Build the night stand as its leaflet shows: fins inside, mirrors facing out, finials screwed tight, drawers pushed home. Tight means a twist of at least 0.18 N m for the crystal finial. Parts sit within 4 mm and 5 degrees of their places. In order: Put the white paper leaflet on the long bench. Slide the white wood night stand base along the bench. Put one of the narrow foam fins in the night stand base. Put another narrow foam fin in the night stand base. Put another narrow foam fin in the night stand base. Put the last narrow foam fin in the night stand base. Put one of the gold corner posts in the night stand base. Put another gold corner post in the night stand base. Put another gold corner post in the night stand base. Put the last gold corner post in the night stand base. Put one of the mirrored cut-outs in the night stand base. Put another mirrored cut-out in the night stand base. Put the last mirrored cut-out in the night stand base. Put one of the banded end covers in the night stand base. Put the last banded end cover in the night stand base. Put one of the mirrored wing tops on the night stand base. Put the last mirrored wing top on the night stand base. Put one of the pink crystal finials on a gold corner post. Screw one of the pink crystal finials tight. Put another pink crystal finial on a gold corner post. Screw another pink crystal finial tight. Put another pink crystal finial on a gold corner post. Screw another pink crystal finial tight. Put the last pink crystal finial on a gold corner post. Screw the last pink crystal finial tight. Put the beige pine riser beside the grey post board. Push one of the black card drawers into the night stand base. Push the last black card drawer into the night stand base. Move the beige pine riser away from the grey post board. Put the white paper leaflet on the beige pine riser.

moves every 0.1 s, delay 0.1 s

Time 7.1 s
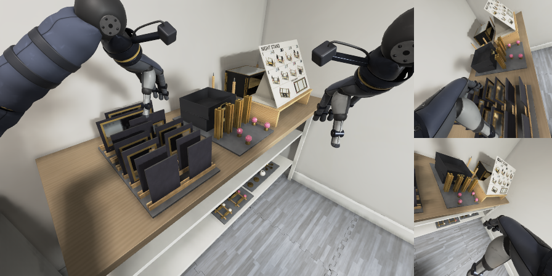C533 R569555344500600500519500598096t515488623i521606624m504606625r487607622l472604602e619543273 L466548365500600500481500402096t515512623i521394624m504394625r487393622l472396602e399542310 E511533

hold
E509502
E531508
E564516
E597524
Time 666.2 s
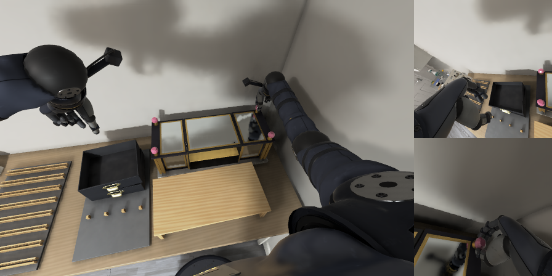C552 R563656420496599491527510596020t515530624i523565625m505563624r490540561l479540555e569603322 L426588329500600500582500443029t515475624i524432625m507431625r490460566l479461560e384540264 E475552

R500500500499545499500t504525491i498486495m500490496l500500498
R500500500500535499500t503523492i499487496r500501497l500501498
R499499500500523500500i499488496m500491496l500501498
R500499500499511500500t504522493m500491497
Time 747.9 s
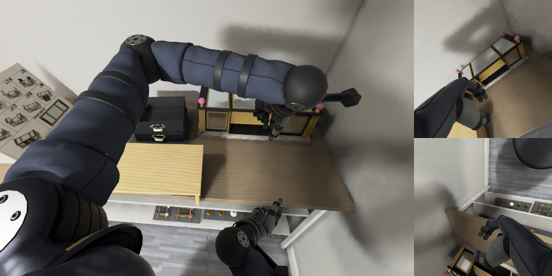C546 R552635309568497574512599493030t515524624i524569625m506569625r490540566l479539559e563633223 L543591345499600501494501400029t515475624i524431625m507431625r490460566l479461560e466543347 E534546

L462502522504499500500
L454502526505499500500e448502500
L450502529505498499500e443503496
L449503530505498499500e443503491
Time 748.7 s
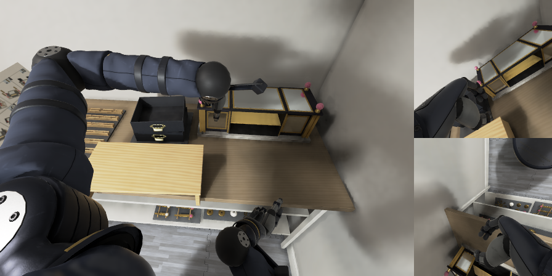C546 R552635309568497574512599493030t515524624i524569625m506569625r490540566l479539559e564633223 L505593369501599514498514401030t515475624i524431625m507430626r490460566l479461560e425546342 E534546

L449507529504499500500
L449509530504499500500
L449510530505498500500
L450511529505498500500
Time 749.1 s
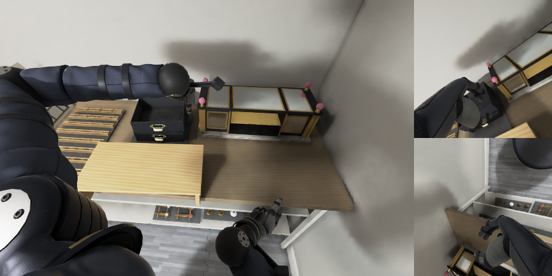C546 R552635309568497574512599493030t515524624i524569625m506569625r490540566l479539559e564633223 L480597384500598522501522402030t515475624i524431625m507430626r490460566l479461560e401552327 E534546

L450513529505499500500
L451517529505499500500
L452520528505498500500
L455526526505498500500
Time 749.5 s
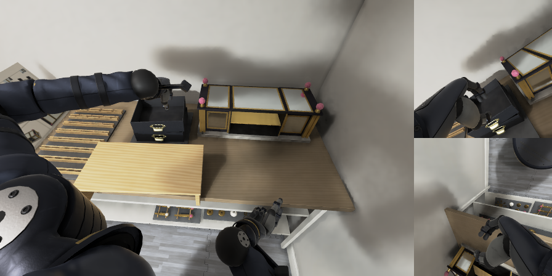C546 R552635309568497574512599493030t515524624i524569625m506569625r490540566l479539559e564633223 L458604397499596528502528404030t515475624i524431625m507430626r490460566l479461560e391554316 E534546

L459533523505499500500
L472538516504499500500
L485540509503499500500
L495534503
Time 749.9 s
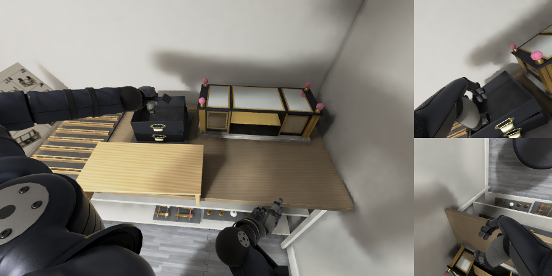C546 R552635309568497574512599493030t515524624i524569625m506569625r490540566l479539559e564633223 L446619404499594533504533406030t515475624i524431625m507430626r490460566l479461560e389555314 E534546

L499524500
L501512500
hold
hold
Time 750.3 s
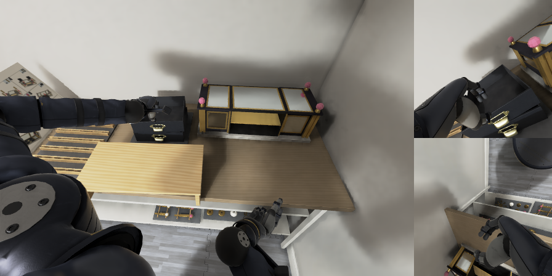C546 R552635309568497574512599493030t515524624i524569625m506569625r490540566l479539559e564633223 L445626404499594534504534406030t515475624i524431625m507430626r490460566l479461560e390556316 E534546

hold
L501507499
L501515499
L500521500
L500522500500499500500
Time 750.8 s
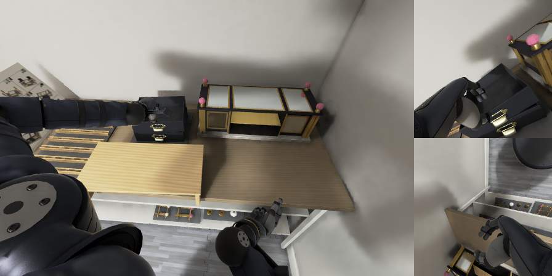C546 R552635309568497574512599493030t515524624i524569625m506569625r490540566l479539559e564633223 L445629404499594534504534406030t515475624i524431625m507430626r490460566l479461560e391557317 E534546

L500520499
L501516499
L500510499
L500503500
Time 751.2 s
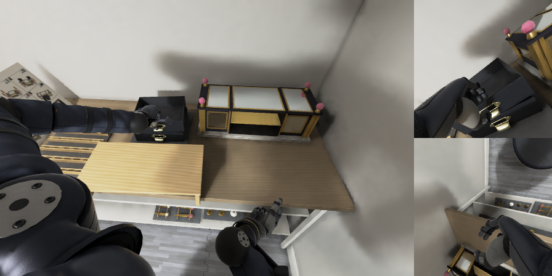C546 R552635309568497574512599493030t515524624i524569625m506569625r490540566l479539559e564633223 L445637404498594534505534406030t515475624i524431625m507430626r490460566l479461560e394558320 E534546

hold
Lt500495500i500504500m500505500
Li500505500
Lt500495500i500505500m500506500
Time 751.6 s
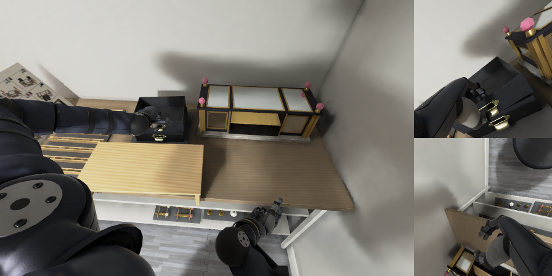C546 R552635309568497574512599493030t515524624i524569625m506569625r490540566l479539559e564633223 L445638404498594534505534406023t515472624i524434626m507434626r490460566l479461560e394559320 E534546

Lt500496500i500506500m500506500
Lt500496500i500505500m500506500
Lt500496500i500506500m500506500
Lt500495500i500506500m500506500
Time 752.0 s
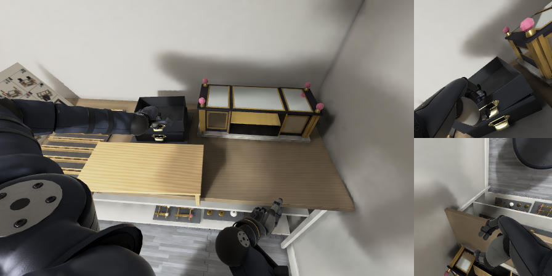C546 R552635309568497574512599493030t515524624i524569625m506569625r490540566l479539559e564633223 L445638404498594534505534406011t515467624i524441626m507441626r490460566l479461560e394559320 E534546

Lt500495500i500506500m500506500
Lt500500499i500506500m500506500
Lt501494498i499503499m499503498
Lt502482493i498508496m499508495r500500498l500499498
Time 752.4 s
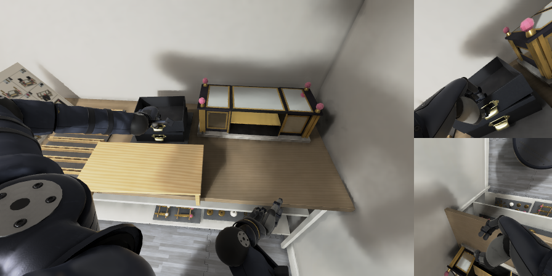C546 R552635309568497574512599493030t515524624i524569625m506569625r490540566l479539559e564633223 L445638404498594534505534406004t515465624i524447626m506447626r490460566l479461560e394559320 E534546

Lt504470487i497512494m499512492r500500497l501500497
Lt504469485i497513493m499514491l501499497
Lt504470486i497514493r500500497l501499498
Lm498515491r500500497l500500498
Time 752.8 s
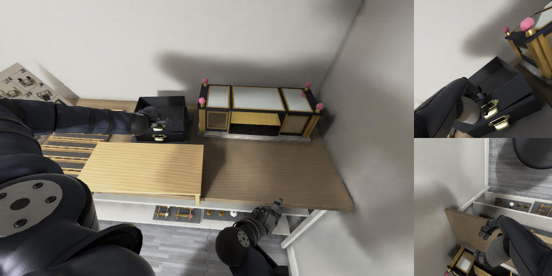C546 R552635309568497574512599493030t515524624i524569625m506569625r490540566l479539559e564633223 L445638404498594534505534406000t514462623i523446625m504446625r490460562l479460556e394559320 E534546

Ll500500498
Lr500500497l500500498
R501499499 L500498500
R503493497 L501490499502500500500m497515492r500499497l500499498
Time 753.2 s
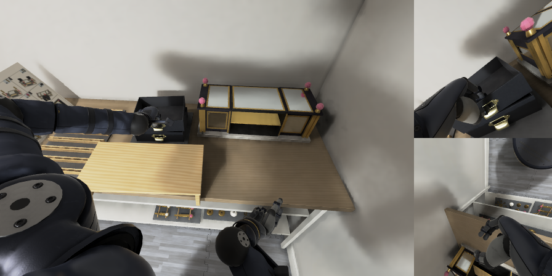C546 R552634309568497574512599493030t515524624i524569625m506569625r490540566l479539559e564633223 L445638404498594534505534406000t515462623i524446625m508446625r491460559l479460554e394559320 E534546

R507487493 L501480499503500500500
R515484484 L500467499504500500500
R524483475 L501458499505500500500m497516490r499499499l500499498
R532486467e521500466 L504453499505501501500
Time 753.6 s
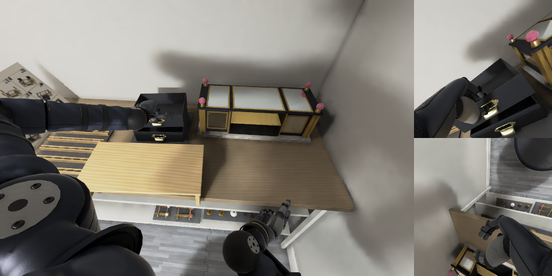C546 R558628303567498574512599493030t515524624i524569625m506569625r490540566l479539559e569632218 L445626404498592538505538408000t515461623i524446625m508446626r490459557l478459552e391556316 E534546

R537490462e513502451 L507453500
R536493463e509501447 L510454502502500500500t503472487r500499499
R531495468e515495456 L512455503
R523498477 L515456504
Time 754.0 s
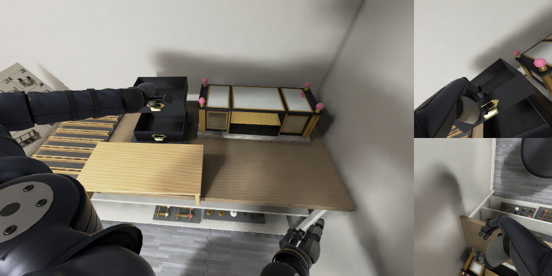C546 R571625290567498574511599493030t515524624i524569625m506569625r490540566l479539559e573633203 L448608405498591541504541409000t515461623i524446625m508446626r490458556l478458551e388555314 E534546

R516500485 L519458504500501500500
R508500492 L522460505
L524461505501501500500
L527463505501501500500
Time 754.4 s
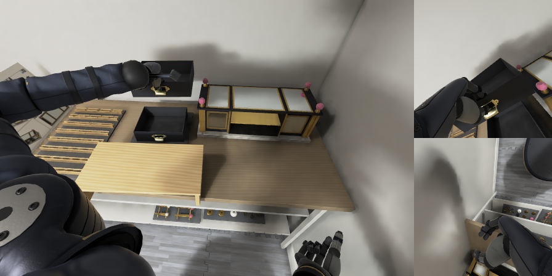C546 R577625284567497574512599493030t515524624i524569625m506569625r490540566l479539559e579630193 L458589407499591541503541409000t515461623i524446625m508446626r490458556l478458550e392554318 E534546

R500500500 L530465505
L534468504501501500500
Re500500501 L536470502t504472487m496517490r500499500e525491523
L538473501501501500500e526489522
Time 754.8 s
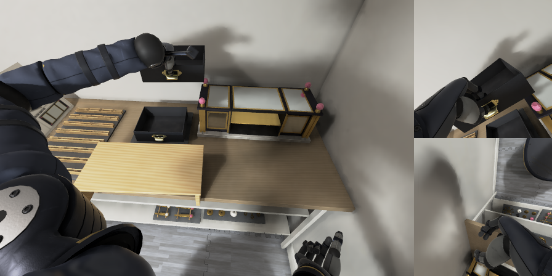C546 R577625284568497574512599493030t515524624i524569625m506569625r490540566l479539559e579630193 L470577408499591541502541409000t515461623i524446625m508446626r490457556l478458550e399553325 E534546

L539475499501501500500
L541480497
L542482495501501500500
L544486492501502500500m496518489
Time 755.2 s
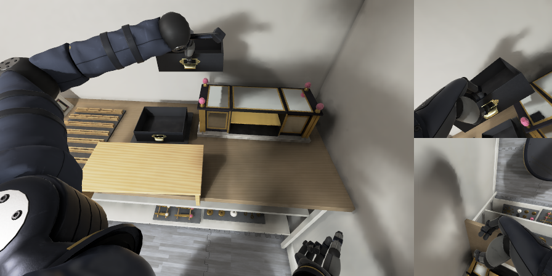C546 R577625284568497574512599493030t515524624i524569625m506569625r490540566l479539559e579630193 L489566408500591542501542409000t515461623i524446625m508446626r490457556l478458550e415548337 E534546

L544489489e534490516
L543492485500501500500
L542494483500501500500
L541499480501501500500
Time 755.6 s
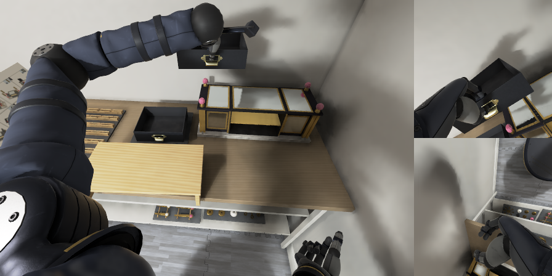C546 R577625284568497574512599493030t515524624i524569625m506569625r490540566l479539559e579630193 L506563403500591541499541409000t515461623i524446625m507446626r490457556l478458550e425545342 E534546

L540502477501502500500
L538505474e532497507
L536507473e530494505
L533510471500501500500
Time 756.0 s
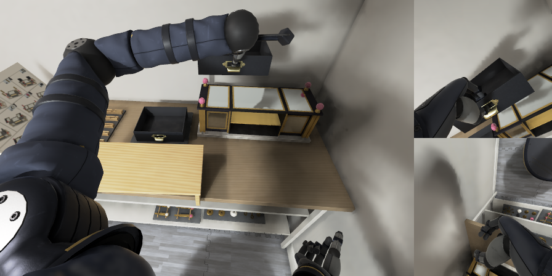C546 R577625284568497574512599493030t515524624i524569625m506569625r490540566l479539559e579630193 L525564391501591542497542409000t515461623i524446625m507446626r490457556l478458550e443543346 E534546

L531514470
L528518469500501500500
L526521468501502500500
L523524469
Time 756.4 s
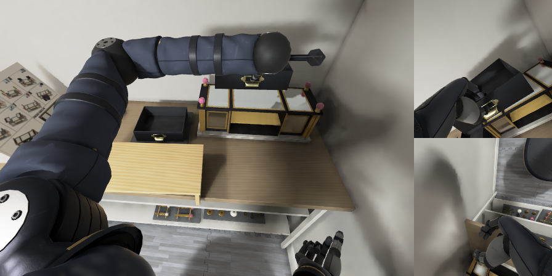C546 R577624284568497574512599493030t515524624i524569625m506569625r490540566l479539559e579630193 L537572378502591541496542409000t515461623i524446625m507446626r490457556l478458550e455545348 E534546

L520526469500501500500e525508500
L518530471
L516532472500501500500
L513536474
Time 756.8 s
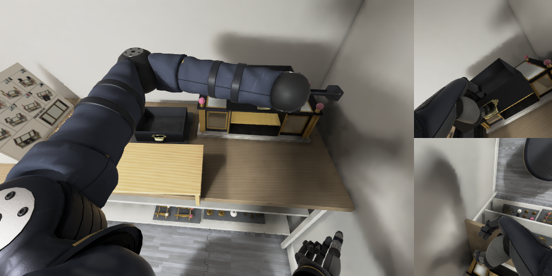C546 R577625284568497574512599493030t515524624i524569625m506569625r490540566l479539559e579630193 L545585366503591541494541409000t515461623i524446625m507446626r490457556l478458550e465551347 E534546

L511537477
L510539479501501500500e516520497
L508541482e515519496
L507542485e514521495
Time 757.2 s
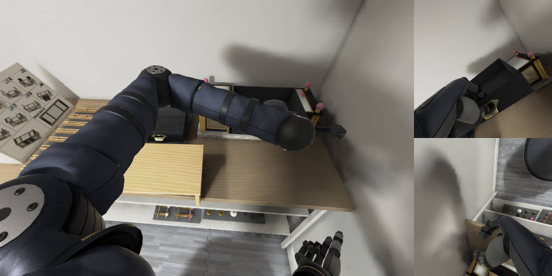C546 R577625284568497574512599493030t515524624i524569625m506569625r490540566l479539559e579630193 L549600358503591542493542409000t515461623i524446625m507446626r490457556l478458550e471558346 E534546

L506542487e513524494
L504540491e508522495
L502537495t504473488i497514494m497519488e505520495
L501533499501501500500e503519495
